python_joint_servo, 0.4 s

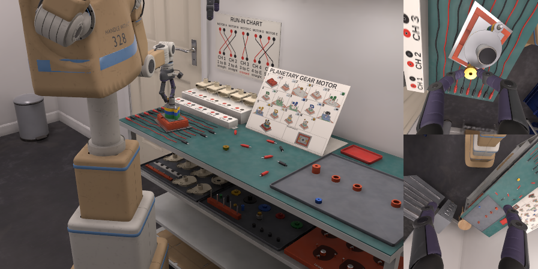R joints 153 -8 -141 68 -75 79 54, 385 -140 639, 0 0 -100, 0 100 0, 126, tips 0 -74 146, 0 74 147. L joints 2 13 80 84 3 -98 -16, 80 642 119, 0 0 -100, -40 -92 0, 20, tips 0 18 145, 0 -18 146. Torso joints 712. Base. Camera 520 -1330 809, -13 91 -40, 99 14 -1
right.servo_j([2.679, -0.134, -2.456, 1.181, -1.305, 1.371, 0.944])
right.gripper.move(0.126)
right.move_thumb(0.000, -0.074, 0.146)
right.move_index(0.000, 0.074, 0.147)
left.servo_j([0.034, 0.229, 1.388, 1.472, 0.050, -1.703, -0.287])
left.gripper.move(0.020)
left.move_thumb(0.000, 0.018, 0.145)
left.move_index(0.000, -0.018, 0.146)
torso.move(0.712)
base.move(0.000, 0.000, 0.000)

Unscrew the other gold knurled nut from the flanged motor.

left.servo_j([0.021, 0.233, 1.326, 1.472, 0.244, -1.702, 0.014])
left.gripper.move(0.005)
left.move_thumb(0.000, 0.004, 0.140)
left.move_index(0.000, 0.003, 0.137)
